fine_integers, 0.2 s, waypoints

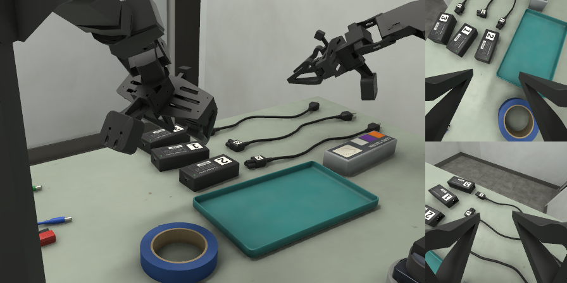R 463 -211 159, 73 33 -60, 49 -86 12, 46. L 356 138 147, 21 -52 -83, -94 -33 -3, 66. Camera -209 510 450, 72 -55 -42, -59 -81 4
46327,-21123,15892,-25890,-7684,-13385,4600,35561,13755,14683,22237,-15976,7059,6600

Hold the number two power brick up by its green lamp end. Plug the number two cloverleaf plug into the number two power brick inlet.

46371,-18066,13644,-24562,-9762,-13247,4601,36888,12784,13390,21785,-16281,6964,6600
